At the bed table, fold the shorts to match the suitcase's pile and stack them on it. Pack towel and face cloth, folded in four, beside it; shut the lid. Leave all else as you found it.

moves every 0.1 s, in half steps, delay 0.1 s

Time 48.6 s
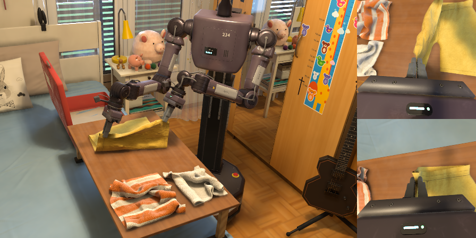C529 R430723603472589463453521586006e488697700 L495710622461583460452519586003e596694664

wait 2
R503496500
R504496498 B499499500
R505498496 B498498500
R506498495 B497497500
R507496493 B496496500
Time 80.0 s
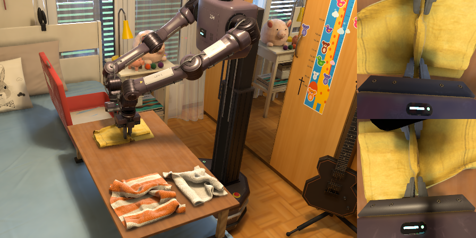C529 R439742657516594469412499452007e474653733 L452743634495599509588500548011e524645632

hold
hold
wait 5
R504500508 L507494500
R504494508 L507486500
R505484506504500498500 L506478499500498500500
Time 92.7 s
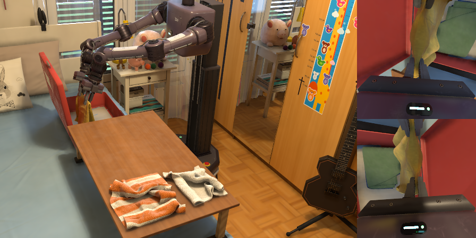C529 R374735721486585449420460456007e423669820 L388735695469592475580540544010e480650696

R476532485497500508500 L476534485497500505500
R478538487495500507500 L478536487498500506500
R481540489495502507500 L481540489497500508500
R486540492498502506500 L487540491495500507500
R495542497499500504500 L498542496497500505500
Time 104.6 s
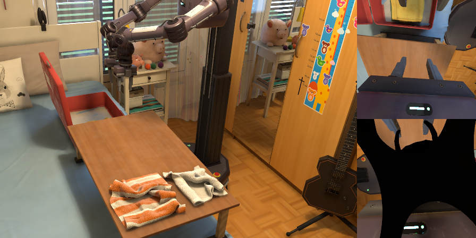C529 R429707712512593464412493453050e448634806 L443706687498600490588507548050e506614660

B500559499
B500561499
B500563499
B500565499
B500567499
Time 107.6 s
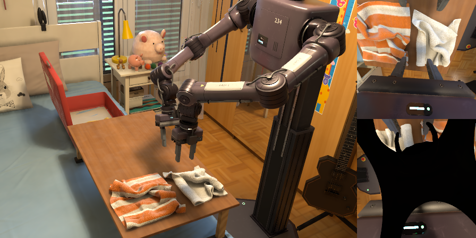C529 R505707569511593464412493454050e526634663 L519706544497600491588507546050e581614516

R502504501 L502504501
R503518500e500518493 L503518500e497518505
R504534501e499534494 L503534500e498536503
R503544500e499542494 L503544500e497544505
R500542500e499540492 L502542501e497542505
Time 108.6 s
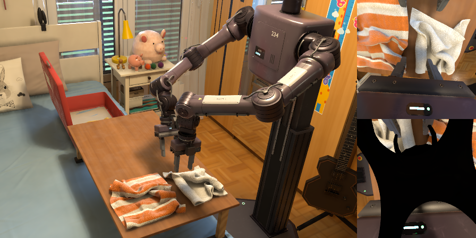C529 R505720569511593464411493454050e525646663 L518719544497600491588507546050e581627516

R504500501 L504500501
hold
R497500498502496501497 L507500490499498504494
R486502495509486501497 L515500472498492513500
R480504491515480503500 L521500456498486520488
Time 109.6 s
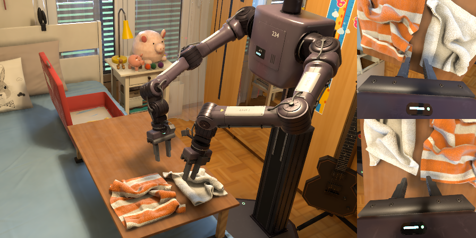C529 R498723566514597482425499434047e522638644 L524720530476596486576527559028e598628502

R483520496509476509500 L508518464491488520500
R485526497507476510500 L505528465491488520500
R487530498506478509500 L503532468492488519496
R488526496504480508500 L500532473491490516500
R482520494502484511500e539488435 L498532479492492514500
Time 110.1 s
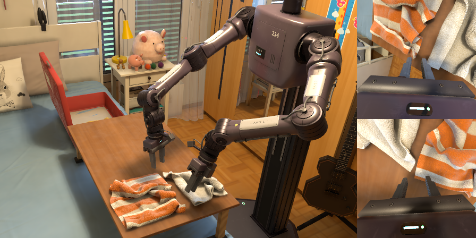C529 R493730565511599493442500419044e525632626 L525726521461589475562545564024e609630498

R496518502503488507500e530494458 L498524486495494511500
R511514515504494501500e518498478 L499510494
Re506498492
L502498504497500500500
hold
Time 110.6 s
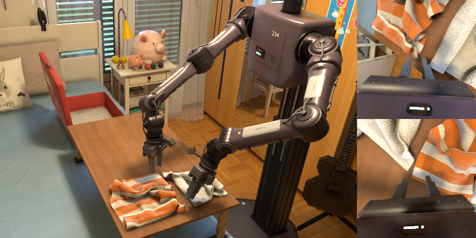C529 R491734564508600496448500414044e531631617 L524731518457585471557551565024e610631498

L500498503500500500500
hold
R505496506
R505502506e501504498
R505510506e501514498 Le495506497
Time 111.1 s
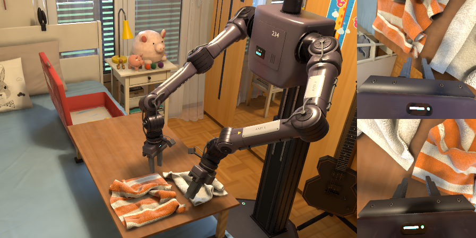C529 R491735564507600496448500414044e531631617 L524731518457585471557551564024e610632498

R504518508e500522500 Le497512493
R504522505e498526499 Le502518494
R505522506e501526498 Le503520495
R505516506e501520498 Le501516496
R504506505e500510497 L500498503
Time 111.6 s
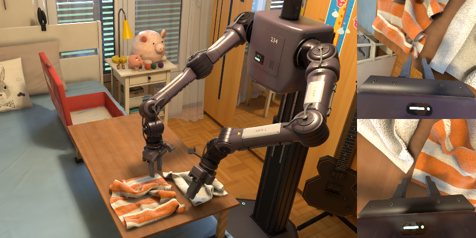C529 R491741564508600496448500415044e531638617 L524731518457585471557551564024e611635496

R505498506
hold
hold
hold
L502500501
L497508498
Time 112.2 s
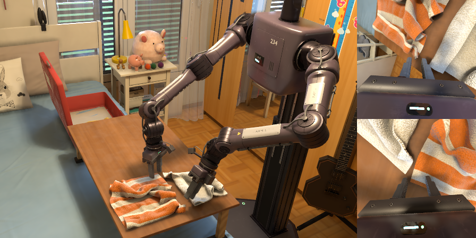C529 R491742564508600496448500415044e531638617 L524731518457585471557551564024e611636496

L493516495
L491518496
L491518496
L491518496
L491518496
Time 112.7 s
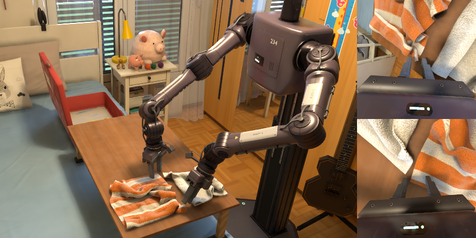C529 R491742564508600496448500415044e531638617 L522736516457585471557551564024e610637498

L492518494
L493516495
L496510499
hold
hold
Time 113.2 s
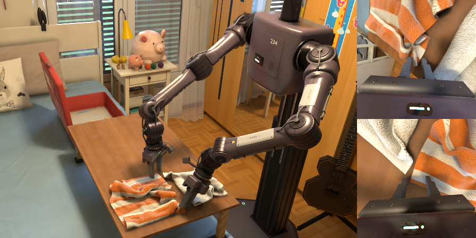C529 R491742564508600496448500415044e531638617 L520740515457585471557551564024e607639500

L502498501499500502488
hold
hold
hold
hold
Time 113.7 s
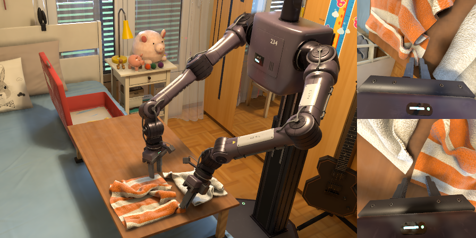C529 R491742564508600496448500415044e531638617 L520740515456585470557552564012e607639500

hold
L502496501500500500494
L502496501500500500494
L500498503
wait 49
R505498506
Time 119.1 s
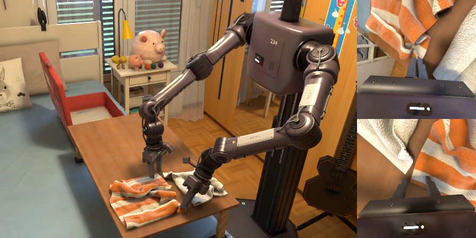C529 R491742564508600496448500415044e531638617 L520740515456585470557551564004e607639500

R505500506
R505500506
R507500507
R507500507
hold
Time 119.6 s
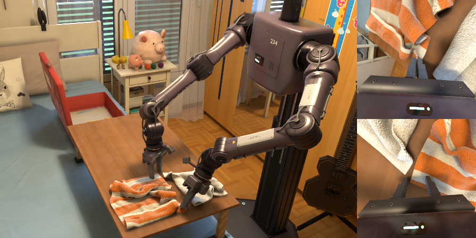C529 R491743564507600496448500415044e532638616 L520740515456585470557551564004e607639500

R505498506500500500493
hold
hold
hold
R507498507500500500490
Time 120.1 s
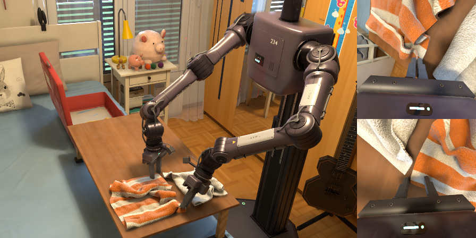C529 R491743564507600496448500415037e532638616 L520740515456585470557551564004e607639500

R507498507500500500490
hold
R509500509
R509500509500500500493
hold
R507500510
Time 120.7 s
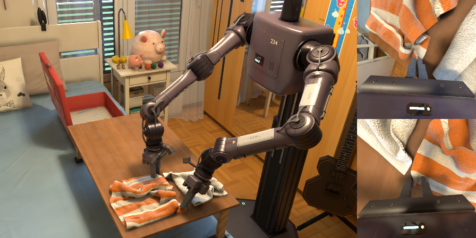C529 R491743563507600495448500415020e532638616 L520740515456585470557551564004e607639500

R507502510
R507502510501500498492
hold
hold
hold
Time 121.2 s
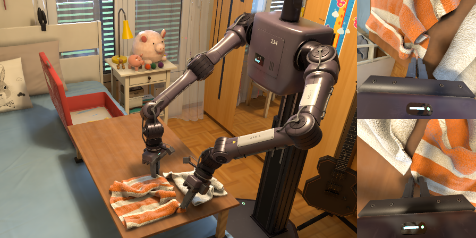C529 R491743563507600495448500415013e532638615 L520740515456585470557551564004e607639500

R509500511500500500495
hold
hold
R507500510501500498500
hold
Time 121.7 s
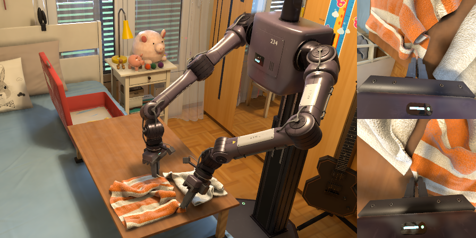C529 R491743563507600495448499414007e532638616 L520740515456585470557551564004e607639500

hold
R507502510
hold
R507500510
hold
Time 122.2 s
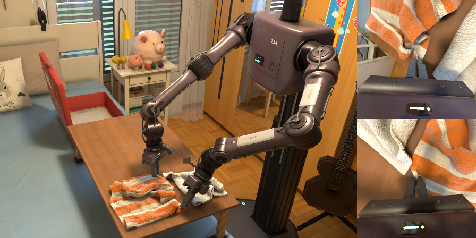C529 R491743563507600495448500414007e532638615 L520740515456585470557551564004e607639500

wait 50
R500486507498500503500e485516531 L503486502500494500500
R503476510497500505500e470528560 L504474501500486500500
R510472514497500505495e467524567 L503468502500480500500
R510468514497502505500e474514558 L505468503504478501500
R505462506494504505500 L503468502509476504500
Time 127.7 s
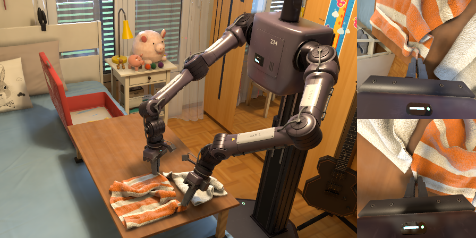C529 R491740564504600494448497415007e527643627 L520736514459585467551551569004e608640499

R504464505492506504500 L503470500516472509500
R498464506492506504500 L503472500518472513500
R499466509492506504500 L502472497518472513500
R499466509492508504500 L500472497518472513500e511498495
R497466510492508504500 L500472497519470511500
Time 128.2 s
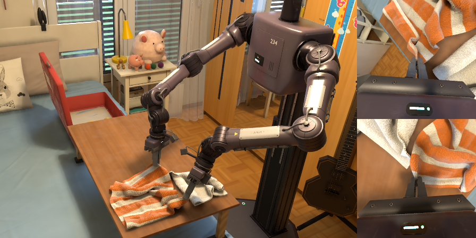C529 R491730566499599488444489418004e522645641 L521728514460586469527543586004e613640498

R496468512492506504500 L501474496521470512500
R495470511490506503500 L502474497520472514500
R496468509490508503500 L502474494518472513500
R497468510491508506500 L501474496518472513500
R496472512491506506500 L502474494518472513500
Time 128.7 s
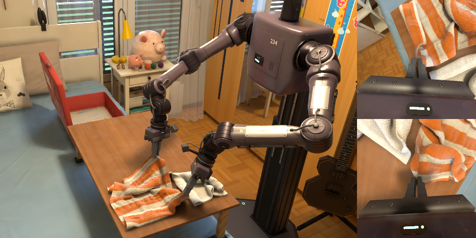C529 R489722569494598480439481423004e521646652 L521721512458587474497527596004e618640497

R495474511492506504500 L503474495521472512500
R496472509492506504500 L502474497521472512500
R497472510492506504500 L501476496519472511500
R497474510490506503500 L502476497519472511500
R497476510490506503500 L503474495520472514500
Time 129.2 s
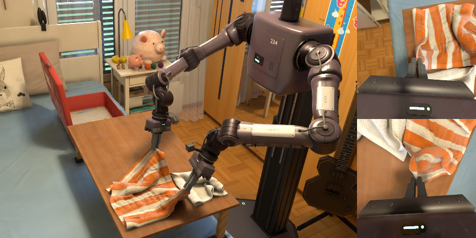C529 R488714571488596473436472429004e520647660 L521714511455587479469507595004e623641496

R497476510491504506500 L503476495520472514500e515494496
R497476510491504506500 L503476495521472512500
R496478509490506503500 L503476495521472512500
R496478509490506503500 L503478495521472512500
R496476509492504504500 L502476494521472512500
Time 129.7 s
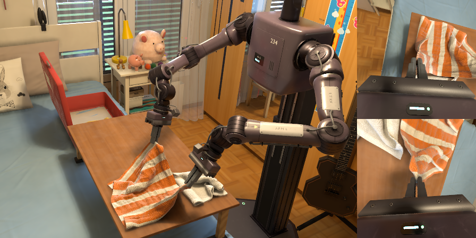C529 R487707574483592465433463435004e521647670 L521707509450585483443482580004e629640494

R497476510492504504500 L503476495519472511500
R497476510490506503500 L503476495519472511500
R497478510489506505500 L503476495520472514500
R495476511491504506500 L503474495521474512500
R496474512489504505500 L503474495523474509500
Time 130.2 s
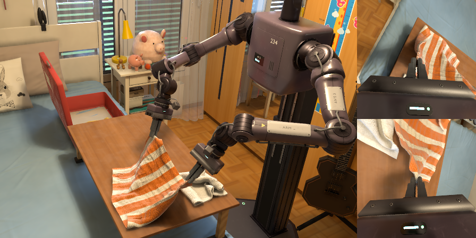C529 R485702576478589460432456441004e522647676 L522702507445582485429463560004e634640494

R496474509489506505500 L503476495526476508500
R495476511489506505500 L505476496526476508500
R495476511488504504500 L505476496527476507500e506492495
R496474512487504505500 L502474497527478507500
R496474512487504505500 L505472496527478507500
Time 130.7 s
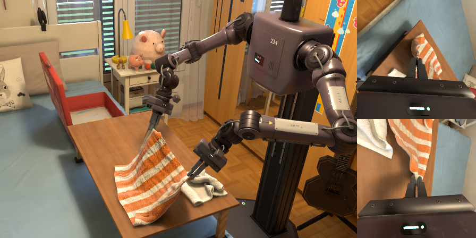C529 R484695578472583452432448449004e524646684 L522695505442581491421446530004e637638493

R496474512488504504500 L507474497527478507500
R496476512488504504500 L505474496527478507500
R494474513488506506500 L502474497527478507500e505510506
R495474514489506505500 L501474498527478507500e502552528
R496474512489504505500 L502474497527478507500e495592555
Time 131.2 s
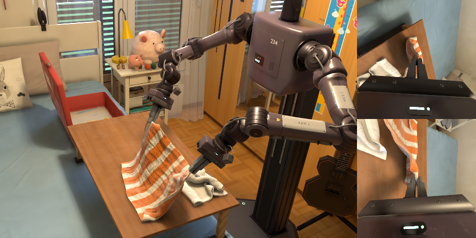C529 R482689581466576445432440458004e527644692 L523688504438578499422438498004e641637493

R497480510489504505500 L506482495521482505500e487588560
R498490506 L505490496510492503500e487546535
R500496503
hold
L502500501498498499500
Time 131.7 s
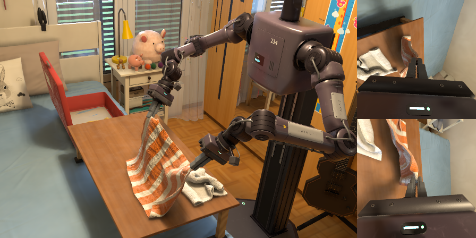C529 R481685583463572441433435464004e529643697 L523685503435576504425437479004e641653503

hold
L503496502500500500500
hold
hold
hold
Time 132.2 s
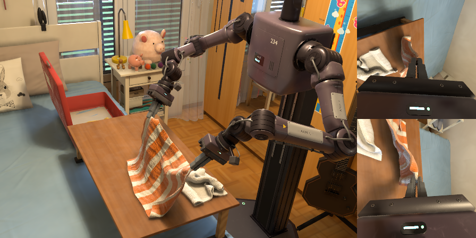C529 R481685583463572441433436463004e529643697 L524685503435576503425437479004e640653503

hold
hold
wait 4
R500498503500500500500
R499496504501500498500 L503498500500502497500
R497494505501500496500 L504496498499504494500e480502501
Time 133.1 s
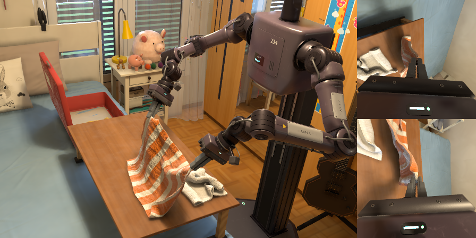C529 R481685583463572441433436463004e529643697 L524685503436576503425437479004e640653503

R495494507502500494500 L502494497499506494500
R494496508503500495500 L503496500499506494500e476502500
R494494508503500495500 L504496501499504494500
R497494508502500494500 L506496499500504493500
R495494507502500494500 L504496498499506492500e471500499
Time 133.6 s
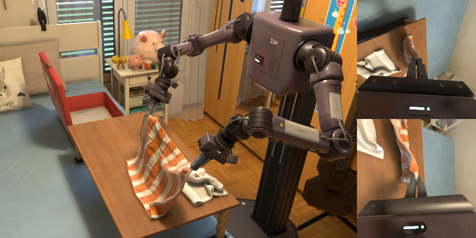C529 R479684585467575443430440461004e527642695 L524684502440580505421442483004e636653503

R495496507 L503494500497506493500
R498496506502500497500 L503496500
hold
hold
hold
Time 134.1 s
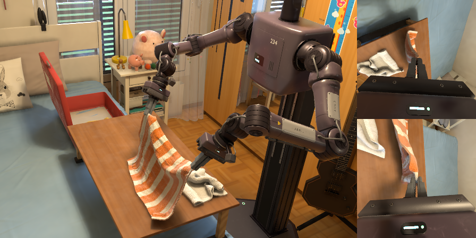C529 R478683586470577444428443460004e526641694 L524683502444582506418445487004e632652502

hold
R502494501 L502494501
R502484501e500486497 L502482501e493486503
R502466501e500468497 L502464501e493468503
R502452501e498458496 L503452502e493456500
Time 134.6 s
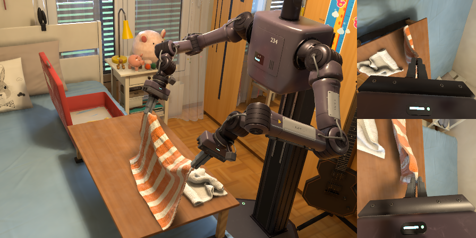C529 R478679586470577444428443460004e526637694 L524679502444582507418445487004e632649503

R503444502e496456495 L503446502e490456497
R503450502e496458495 L502450501e491456499
R500458503e498460496 L502456501e493458500
R502462501e500462497 L502462501e496460499
R502460501e500462497 L502462501e496460499
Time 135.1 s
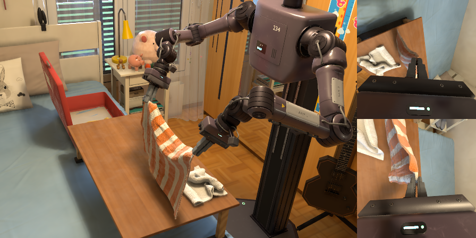C529 R478668586470577444428443460004e526628694 L524668502444582506418445487004e632639502

R502458501e500462497 L503458502e494460501
R502460501e501462496 L503458502e496460502
R503470502e502464497 L503468502e499462504
R503484502e501478498 Le499478502
L502496501
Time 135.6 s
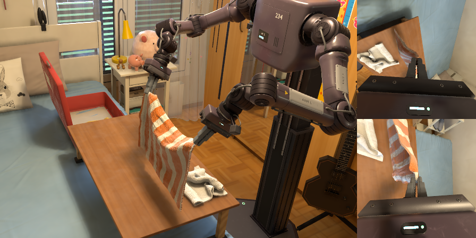C529 R479658586470577444428443460004e526617694 L524658502444582506418445487004e632628503

hold
hold
hold
hold
hold
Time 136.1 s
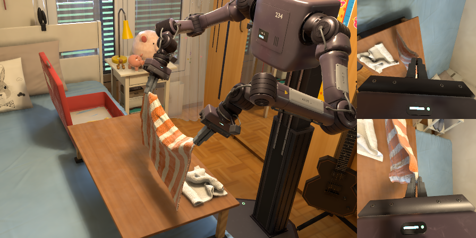C529 R478658586470577444428443460004e526616694 L524658502444582506418445487004e632627503

hold
hold
hold
hold
R502498501
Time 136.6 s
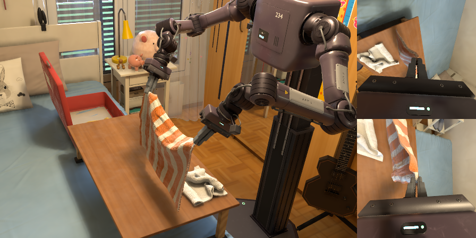C529 R479658586470577444428443460004e526616694 L524658502444582506418445487004e632627503

hold
hold
hold
hold
hold
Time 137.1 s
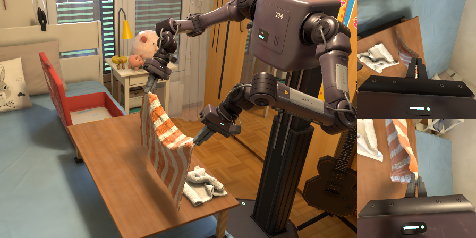C529 R478658586470577444428443460004e526616694 L524658502444582506418445487004e632627503

hold
hold
hold
hold
hold
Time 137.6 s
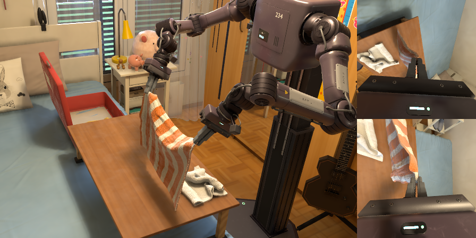C529 R478658586470577444428443460004e526616694 L524658502444582506418445487004e632627503

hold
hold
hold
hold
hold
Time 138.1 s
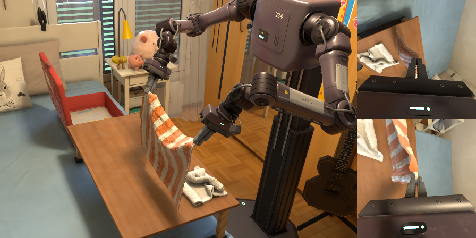C529 R478658586470577444428443460004e526616694 L524658502444582506418445487004e632627503

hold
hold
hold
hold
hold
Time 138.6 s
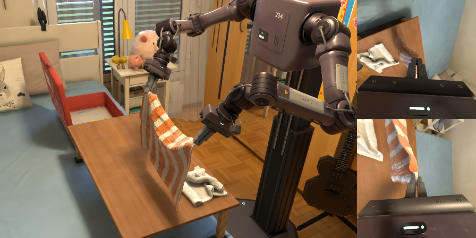C529 R478658586470577444428443460004e526616694 L524658502444582506418445487004e632627503

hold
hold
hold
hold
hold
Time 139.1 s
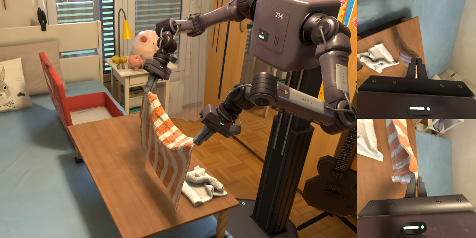C529 R478658586470577444428443460004e526616694 L524658502444582506418445487004e632627503

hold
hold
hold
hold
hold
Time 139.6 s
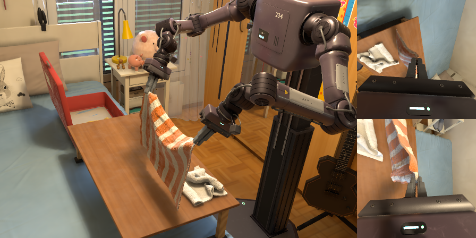C529 R478658586470577444428443460004e526616694 L524658502444582506418445487004e632627503

B500497500
B500489501
B500479501
B500470501
B499462501
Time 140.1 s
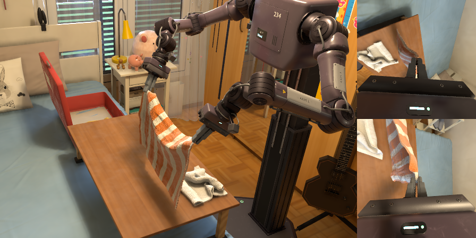C529 R476658590470578445428443460004e524616698 L522659506443582507418445486004e630627506

B499455501
B500449502
B500444502
B499441503
B499440503
